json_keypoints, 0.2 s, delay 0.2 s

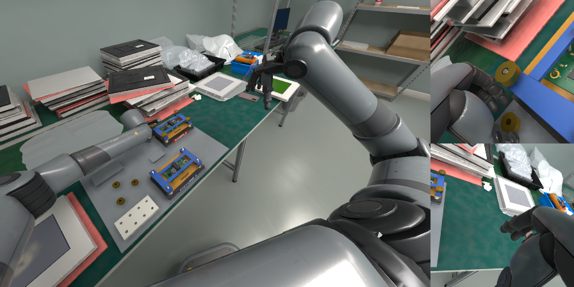R 504 -291 334, 0 0 -100, 100 0 0, 96, tips 17 -13 122, 29 106 123, 6 107 125, -18 107 121. L 742 172 38, 0 2 -100, -96 -26 0, 38, tips 17 -19 123, 26 -74 125, 6 -74 125, -13 -40 67. Base. Camera 125 -23 596, 63 -19 -75, -29 -96 0
{"right": {"points": [504.2, -291.4, 454.2, 446.1, -291.3, 334.3, 562.1, -291.3, 334.2], "thumb": [16.8, -12.7, 121.9], "index": [29.1, 106.0, 123.5], "middle": [5.6, 107.0, 124.6], "ring": [-18.0, 106.8, 121.1]}, "left": {"points": [742.8, 169.7, 157.6, 714.1, 164.2, 37.6, 770.4, 179.6, 37.6], "thumb": [16.6, -19.4, 123.3], "index": [26.0, -74.0, 124.8], "middle": [5.6, -74.4, 124.9], "ring": [-13.1, -40.1, 66.6]}, "base": [0.0, 0.0, 0.000]}

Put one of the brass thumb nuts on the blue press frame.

{"right": {"points": [504.3, -291.6, 454.2, 446.2, -291.5, 334.2, 562.2, -291.5, 334.2]}, "left": {"points": [741.9, 170.1, 148.3, 713.2, 164.6, 28.3, 769.7, 180.0, 28.4], "thumb": [16.7, -19.1, 123.4], "index": [25.6, -74.0, 124.8], "ring": [-13.1, -40.1, 66.7]}}
